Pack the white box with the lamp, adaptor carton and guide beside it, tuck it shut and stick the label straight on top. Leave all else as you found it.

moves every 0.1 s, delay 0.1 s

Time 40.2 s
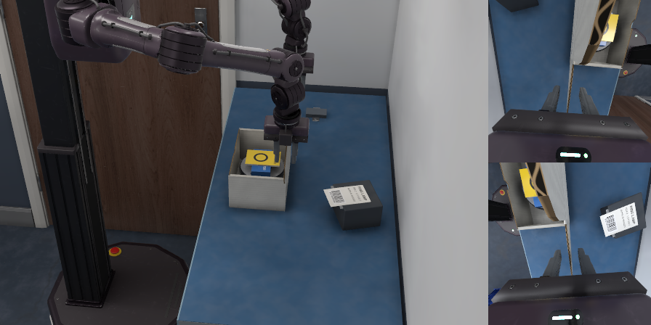C537 R529785633501600509599500488033e467683597 L539785715499600491401500512033e492687770

L498499500500500500495
R498499501500500500495
R498499501 L499499501500500500495
R498499500500500499495
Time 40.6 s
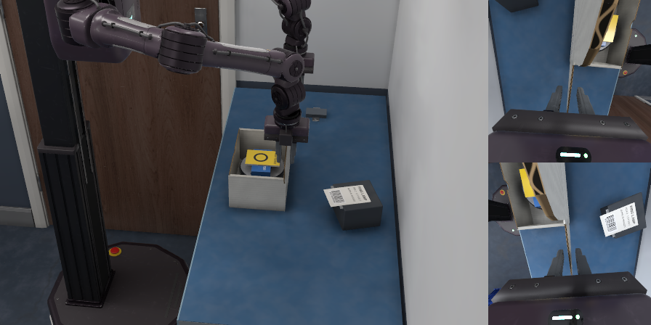C537 R529785633500600509599501488023e467683597 L539785715499600491401500512023e492687770

L498500501500500500495
R499499500500500500495
L499499500500500500495
R498500501500500500496
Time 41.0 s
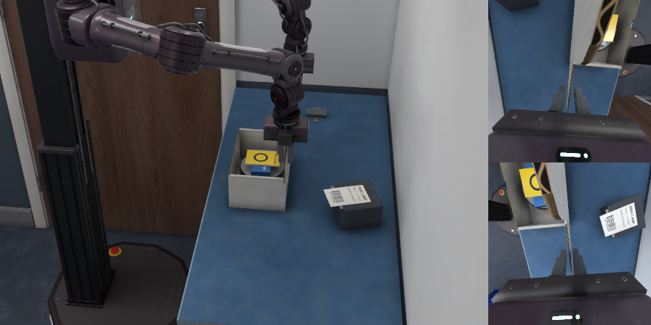C537 R529785633501600509599500488013e467683597 L539785715499600491401500512013e492687770

L498499500500500500496
R499499500500500500497
L498499501500500500497
L499499501
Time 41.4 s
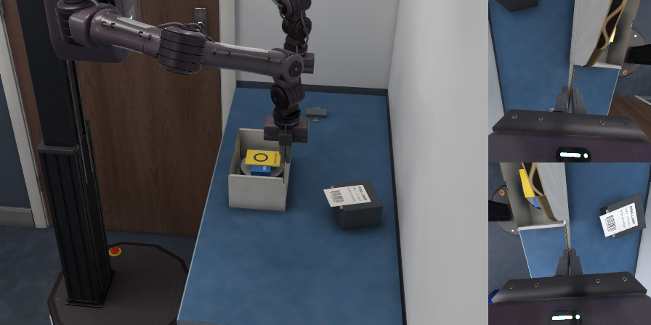C537 R529785633501600509599500488003e467684597 L539785715499600491401500512003e492687770

L499499501500500500497
R498499500500500500497
hold
R497499501500502500500 L498499501500499500505
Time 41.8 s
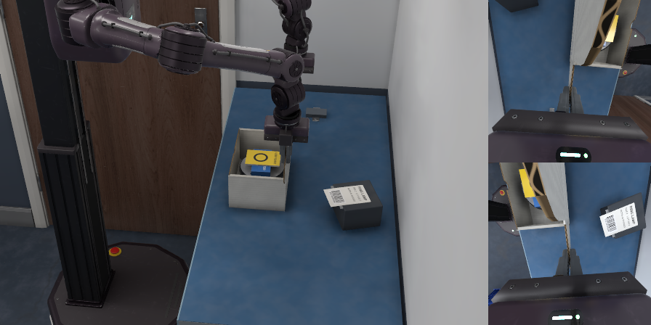C537 R529785633501600509599500488002e467684597 L539785715499600491401500512002e492687770

R494499501500508500505 L494499501500492500500
R491499502500515500500 L490499501500484500500
R489499503500519500500 L488499501500481500500
R489499504500519500500 L488499500500481500500
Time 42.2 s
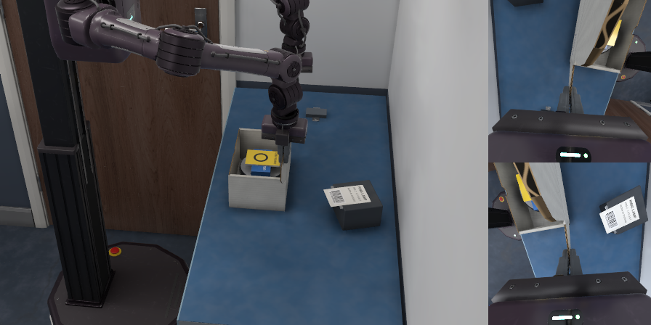C537 R527785634502600508596500472002e465685594 L537785715501600491400500496002e491688774

R489499504500519500500e497502497 L489499499500481500500
R490499504500519500500e499501497 L489499498500481501500
R491499505500519500500 L489499497500481501500
R491499506500520500500 L489500496500481500500
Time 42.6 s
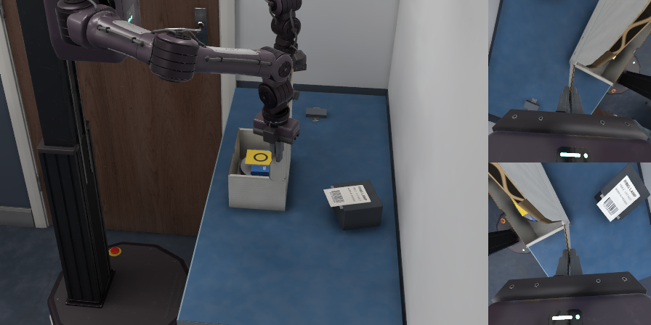C537 R523785635505600507584500446002e463686591 L533785714503600492405500467003e490690777

R491499507500520500500 L490500496500481500500
R491499507500519501500 L490499495500481501500
R492499508500519501500 L490499494500481501500e501502496
R493499508500519500500 L491500494500481500500
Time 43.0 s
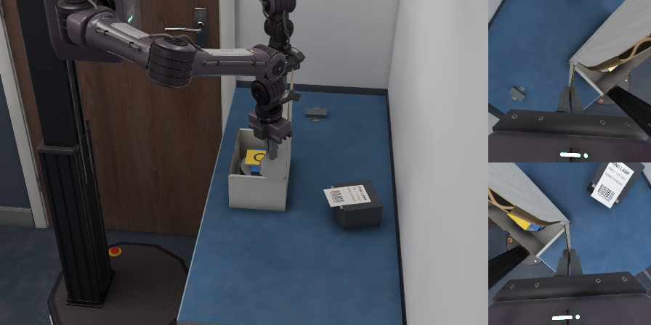C537 R520785638507600506564500423002e462688590 L529785712505600493419500441002e489692777

R494499508500519500500 L491499493500481500500
R494499509500519500500e504502505 L492499493499481500500
R495499509500519500500 L492499492499482500500
R495499510500519500500 L493499492500481500500
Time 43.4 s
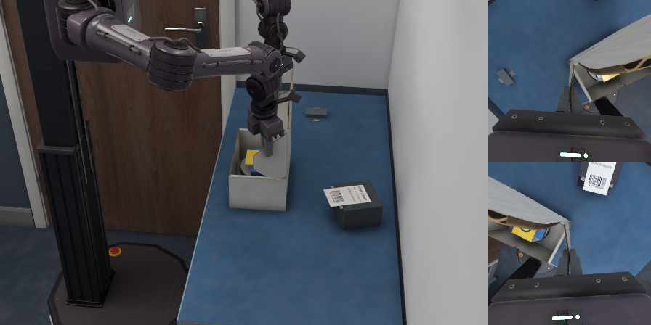C537 R517785642508600503539500408002e463689591 L526785710507600495440500420002e490694776

R496499510500519500500 L494499491500481500500
R497499510500519500500 L495499491499481500500
R497499510500519500500 L495499491499481500500
R498499510500519500500 L496499491500482500500
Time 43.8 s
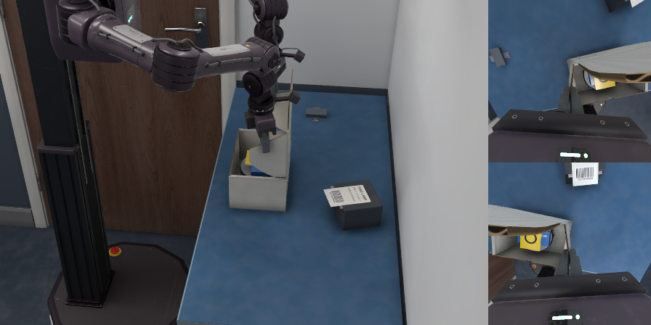C537 R516785646509600501511500401002e464692593 L524785706508600497466500406002e490696772

R499499510500519500500 L496499491500482500500
R498500510500517499500e507502510 L496500491499482499500e503501488
R493504507499510492500 L492504495498489492500e499504501
R487508504498503485500 L487508500498497485500e495508513
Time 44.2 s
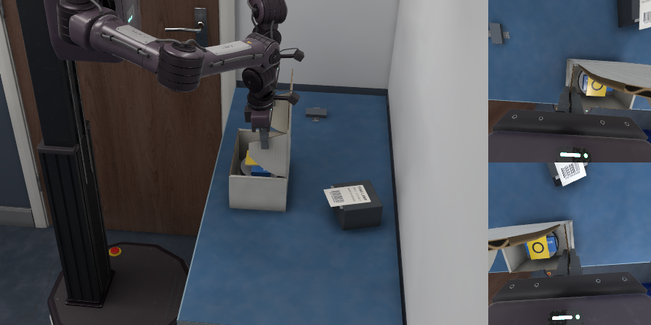C537 R516786650511599498484500401002e465693595 L523785702511599499492500400002e491698770

R483510502498500483500 L483511502498500482500e494509516
R484511502498500483500 L484512502497501482500e494508512
R486513503498500482500 L485514502497501483500e493513510
R488514503498499483500 L486515502498500484500e493519509
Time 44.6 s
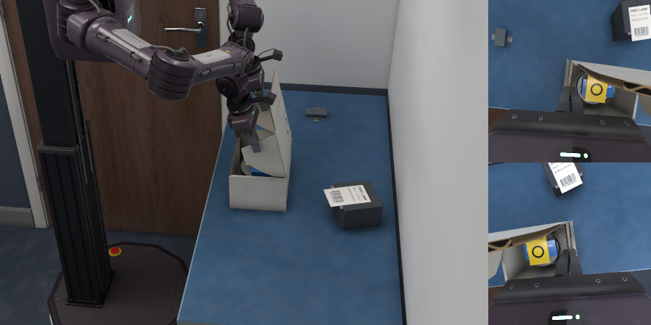C537 R510790651537593495482502402003e460697589 L517790702538592496492499400003e488702776

R488515503498499483500 L487516501498500484500e491523509
R489513502498500484500e491514494 L488515502498500484500e489521510
R492508501498500491500e494510496 L492509502499500490500e494513508
L495503502
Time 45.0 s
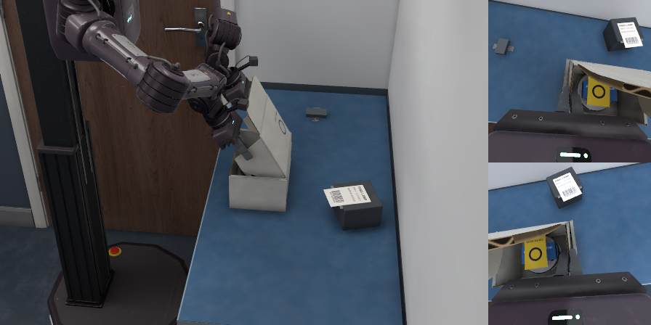C537 R505796651559580492483503402003e456703586 L512796703560580493493497400003e484710779

hold
hold
R499500501500500500520 L498501501500501501500
R498499501
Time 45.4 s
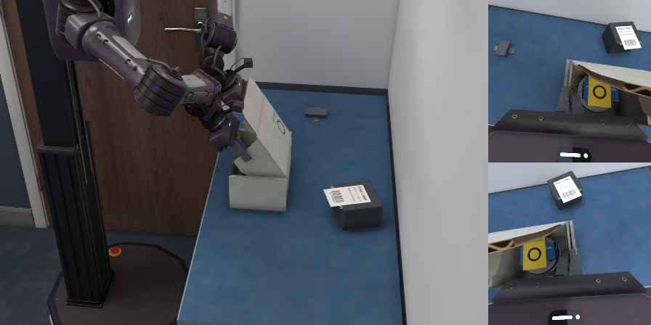C537 R505797651560580492483503401002e456703586 L512796703560579493493497400002e484710780

hold
hold
hold
hold
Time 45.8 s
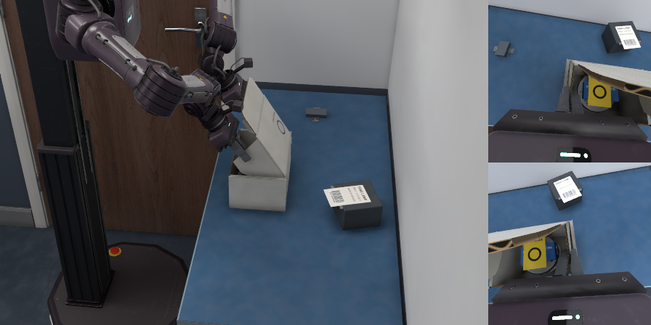C537 R505797651560580492483503401019e456703586 L512796703561579493492497400002e484710780

R498498500
R493490499
R488481498500499501500
R486474494499495505500
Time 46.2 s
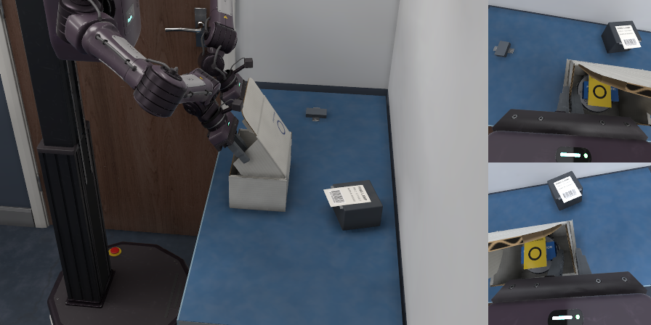C537 R504794651559580492483503401022e454702584 L512796703560579493492497400002e484710780

R487471490498492508500e489482486
R492474487498490511500e489478486
R496478486498488512500e487478487
R498482487499486510500
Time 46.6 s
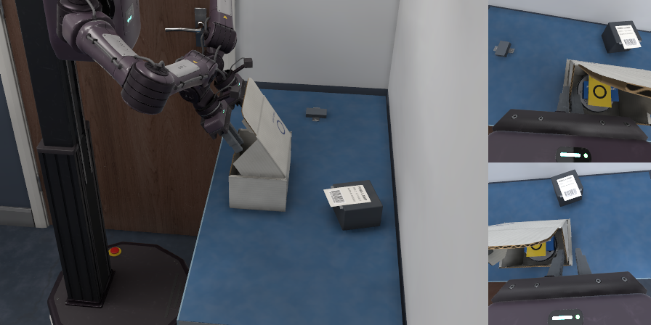C537 R499783646549587498496499400022e448693578 L512796703560579493492498400003e484710780

R500483490500484507518
R500486493501483503500
R501488496503482499500
R501490497504483497500
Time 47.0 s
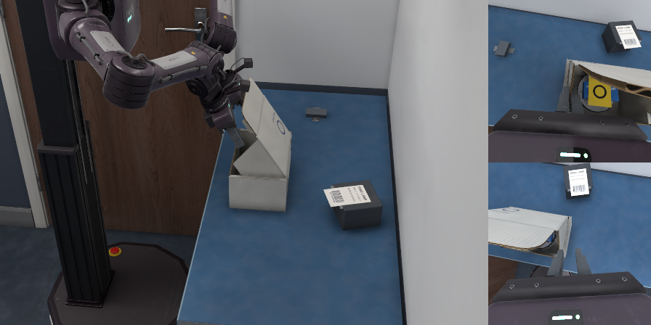C537 R499776642541591509521501402024e437689571 L512796703560579493492498400002e484710780

R502491498505483496500
R502492499505483494500
R501493500506484493500
R501494501506485493500
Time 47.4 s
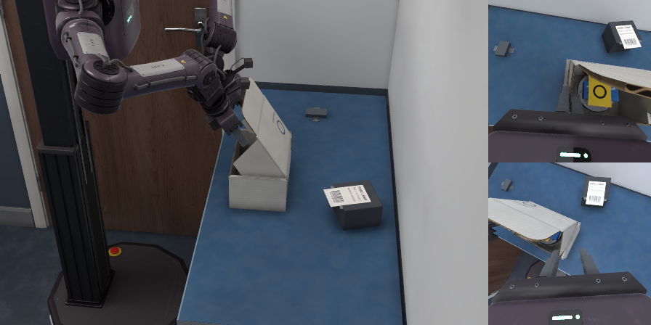C537 R501772641543586527546505411040e424689566 L512796703560579493492498400002e484710780

R501494501505485493500
R501494502505485492500
R501494502506485492500
R501495502506485491500
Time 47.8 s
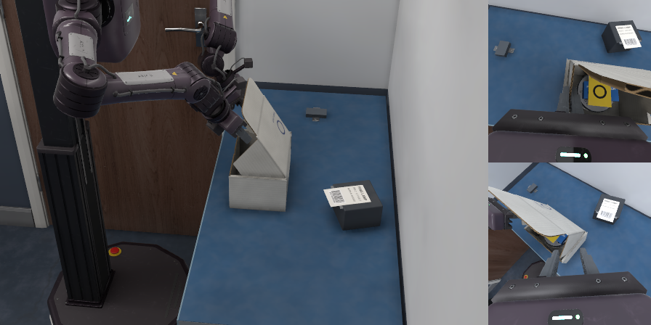C537 R502770641543577546568506427040e416690565 L512796703560579493492498400002e484710780

R501495502505485490500
R500495502505486490500
R500495503505486490500
R500495502505487490500
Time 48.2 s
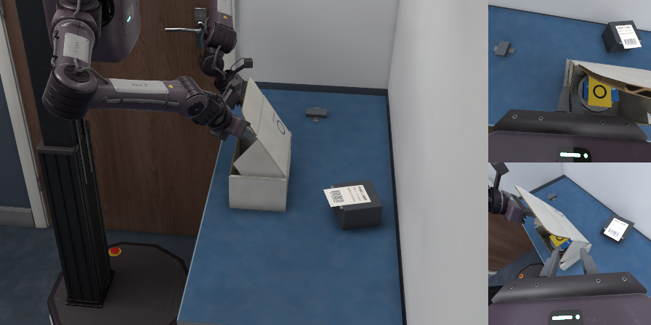C537 R502768642543568560581500442040e413690565 L512796703560579493492498400002e484710780

R500496503505487489500
R500496503505487488500
R499496503505488488500
R499497503505489488500
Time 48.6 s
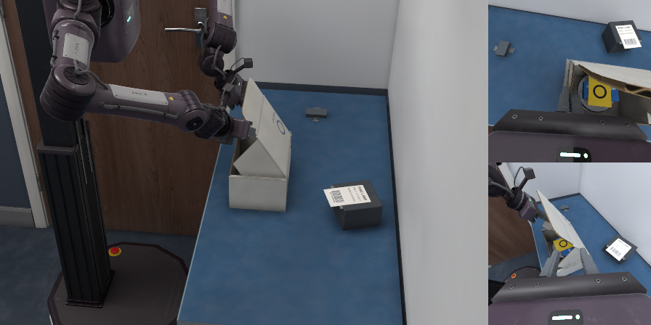C537 R503766643540556573591489459040e412691565 L512796703560579493492498400002e484710780

R499497504504489487500
R499497504504489486500
R499497504505489486500
R499498505505490486500e514503502
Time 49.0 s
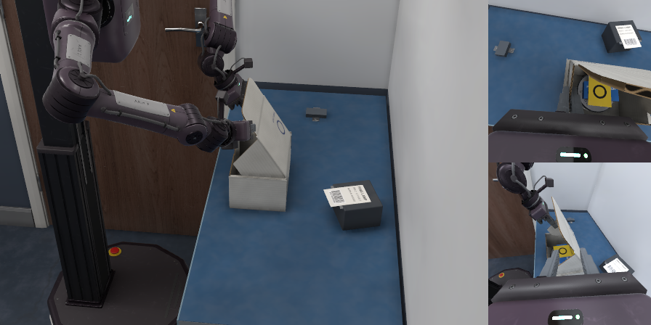C537 R503765644536542583592473474040e415693565 L512796703560579493492498400002e484710780

R499498505504490486500
R500497507504490486500
R500499510505490487500 L498500501
R502502518504492489500
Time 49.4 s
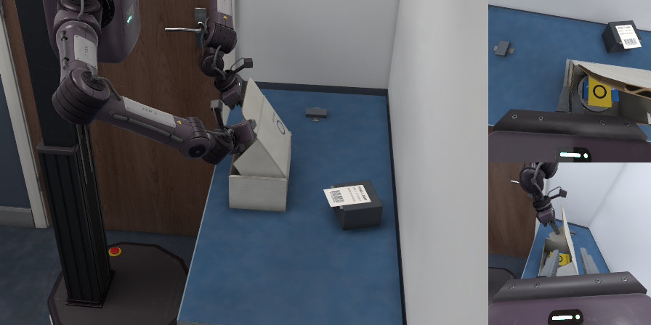C537 R503765646530529591588455485040e421695566 L512796703560579493492498400002e484710780

R505504524502495493500
R505504523501497496500
R503503518
R501501510
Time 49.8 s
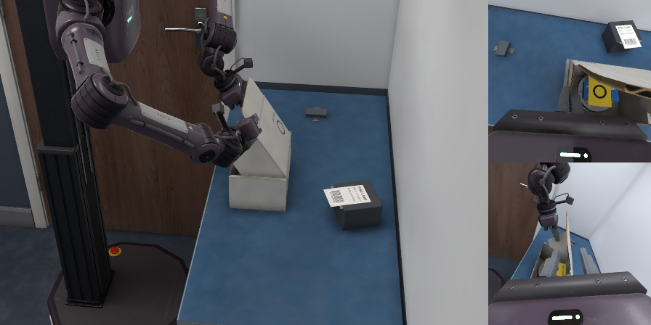C537 R505767655525523594584447490040e428699569 L512796703560579493492498400002e484710780

hold
hold
R499499501500500500493 L498500501500500501520
R499499501
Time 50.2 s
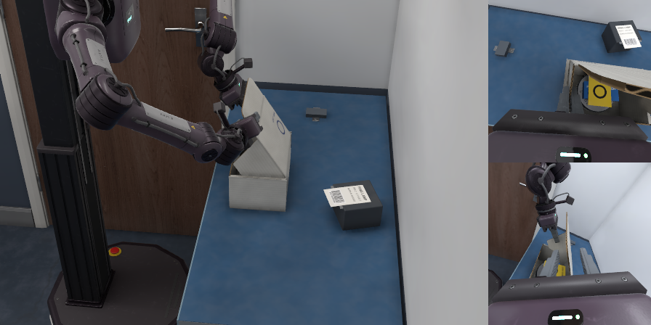C537 R506767656526523594584447490040e429699569 L512796703560580493492498400003e484710780

hold
R499500501500500500493
R499500501500500500493
R499499501500500500493
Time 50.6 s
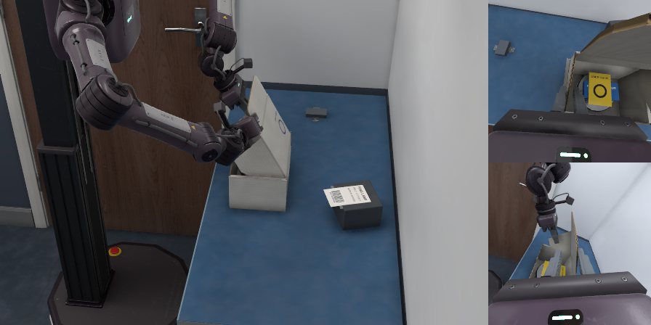C537 R506767656526523594584447490027e429699569 L511797703560580493492498400022e484710780

R498499501500500500493
R498499501500500500493 L500499501
R498499501499500500493
R499499501499500500494
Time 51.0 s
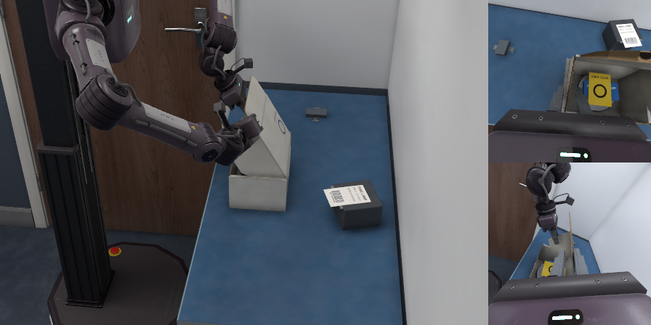C537 R505767656526524594584447490013e429699569 L512797703560580493492498400022e484710780

R499499501500500500495
hold
R498500501500500500497
hold
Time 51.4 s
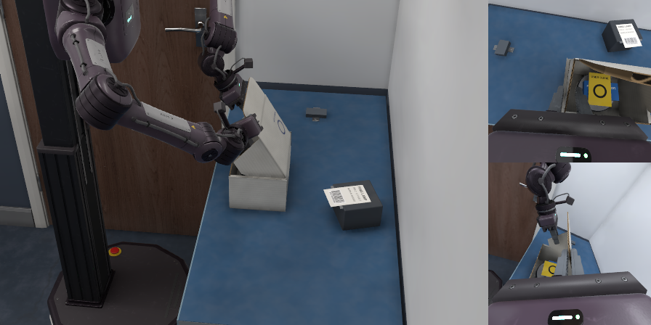C537 R506767656526523594584447490002e429699569 L512797703560580493492498400022e484710780

hold
hold
R499500501500500500497
L498498501
L493491502e495506505
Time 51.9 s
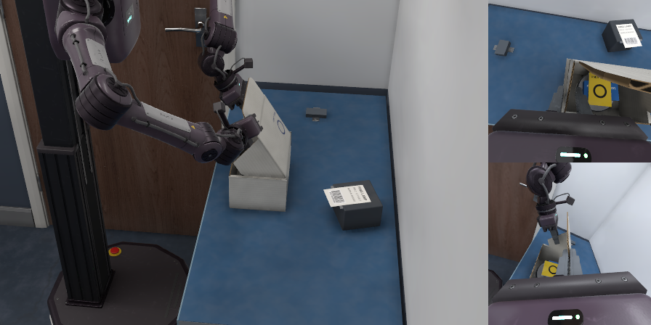C537 R505767656526523594584447490002e429699569 L512797703560580493492498400022e484710780

R499499501500501501504 L489484503e491512511
L488480507500504502500e489505519
L489480511500509504500e488493527
R499500501 L493485513500513505500e487483531
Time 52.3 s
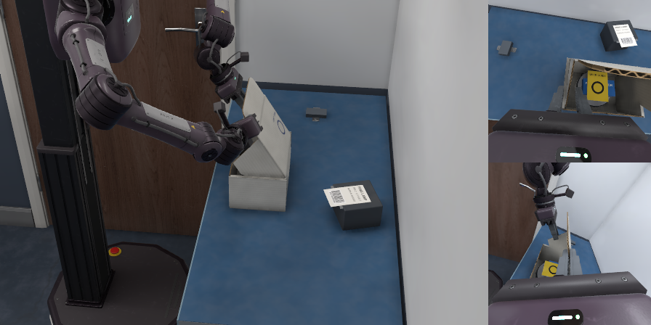C537 R505767656526524594584447490002e429699569 L508790705557581491487497401022e479712788

R499500501500500498500 L498491512500515506500
R496502502499500492500 L501494511500515506500
R492505502498500485500 L501495511501515506500
R491507502498500482500 L500495511501515506500
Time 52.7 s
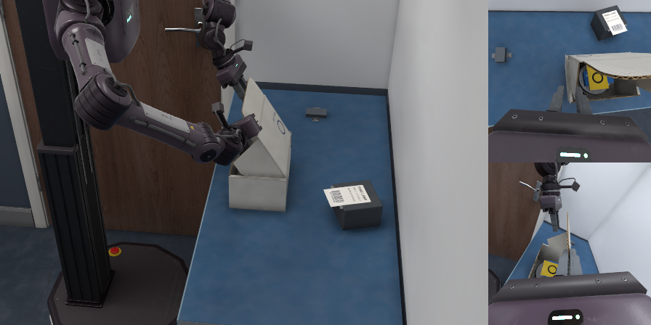C537 R504768656528522593580440491002e427699569 L507786710547586480466496406022e474704800

R491507502498500481500 L500494511500515506500
R492507502498500481500 L501494511500515505500
R493507502498500480500 L502494510501515505540
R494508502498500480500e505507503 L502493508502515504540
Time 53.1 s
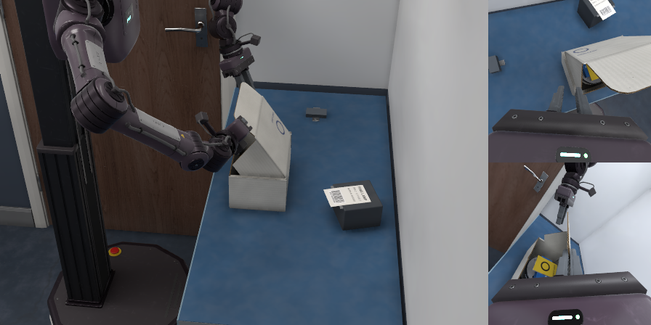C537 R501771657533517593560421493002e426702569 L507784714533590471446493416022e469699806

R494508502498500480500 L501492506503515503540
R494509502498500480500 L502492504503516502540
R495509502498500481500 L502491502504516501540e507489496
R496509502497500481500 L503490500504515500540e509491493
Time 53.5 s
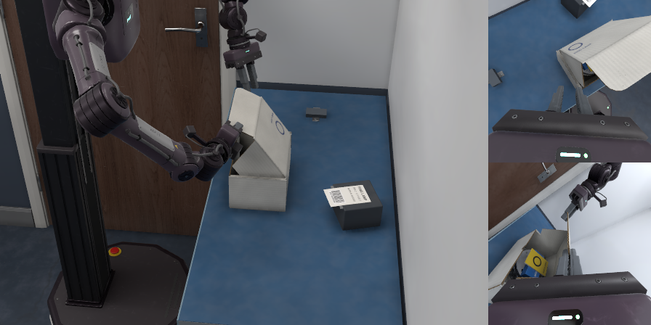C537 R498775657537510592535406496002e428706570 L509780717522592468428494431038e469695806

R496510502497500480500 L503489497504515499532e510492491
R497510502498500481500 L503490494505515498500e512494490
R497510502498500481500 L503490491504515497500
R498510501498500481500 L502492486503516498500
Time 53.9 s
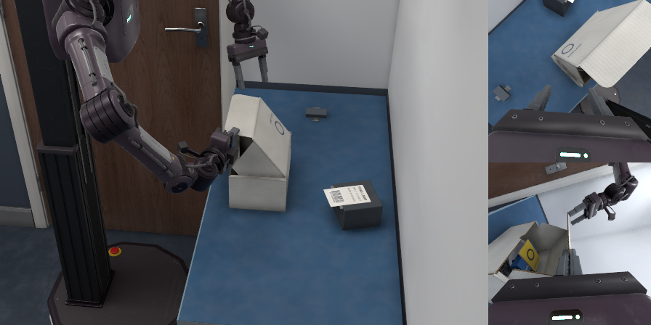C537 R496779657539501592503400499002e430712573 L510775714517594470412500452077e474692802

R499510501498500481500 L501494482503516499500
R500509501497500481500 L500496478502516500500
R500509501497501481500 L500498475500516501500
R500510501498501481500 L499501472499515502500
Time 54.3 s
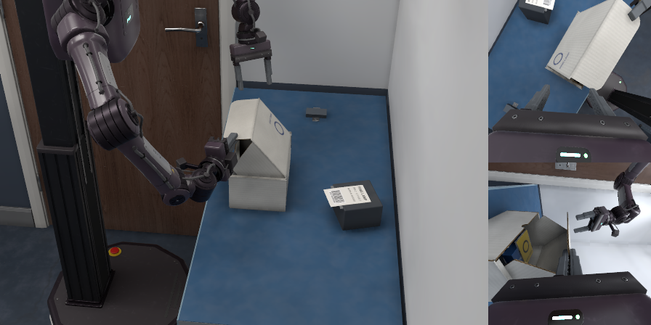C537 R496783657538494592478402503002e432720577 L511774706510595470404502473077e481691794

R501510501498500481500 L497503469499515503500
R502509501498500482500 L496504467499516504500e518501467
R502509501498501482500 L496506466499515504500e517499465
R503509501497501481500 L496510468499514504500
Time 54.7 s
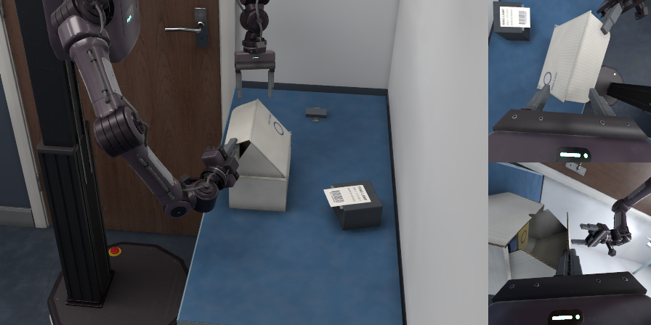C537 R496787657535486593452413505002e432729584 L510775692498594467400496497077e488692780

R503507501498501483500 L496516472499512503500
R502504501499501490500 L498521480499507502500
L498525490499503501500
R501500501 L498521497
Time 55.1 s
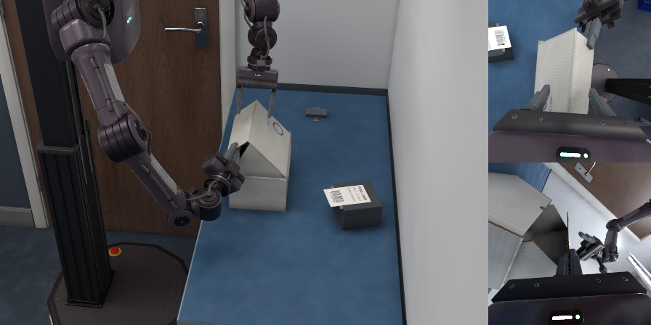C537 R497790657532482593435424508002e432735589 L509783680488594467401492512077e491696769

R501500501500500500500 L498515499
L500508500
hold
hold
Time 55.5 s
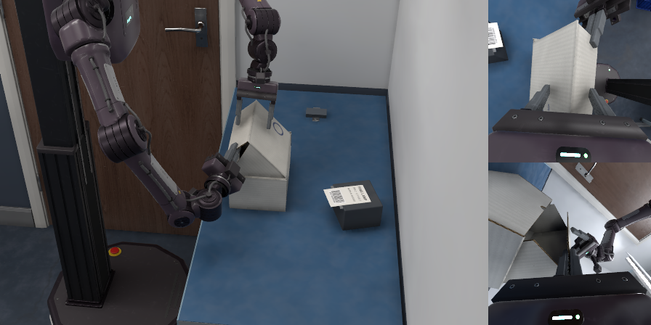C537 R497790657532481593435425507002e432736589 L509789679488594467401492512077e491699768

L499499501
hold
hold
L500499502
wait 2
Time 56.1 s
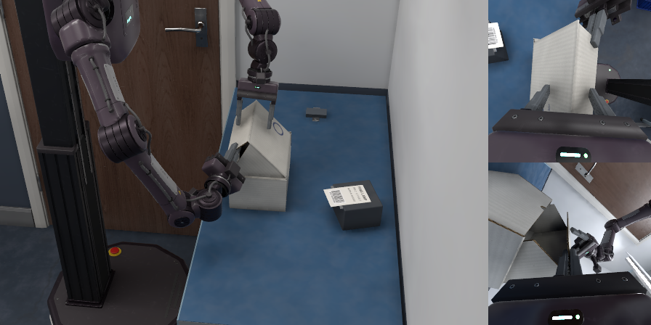C537 R497790657532481593435425507002e432736589 L509789680489594467401492512077e491699768

hold
R500499501500501501513
hold
R501499501500500500500
hold
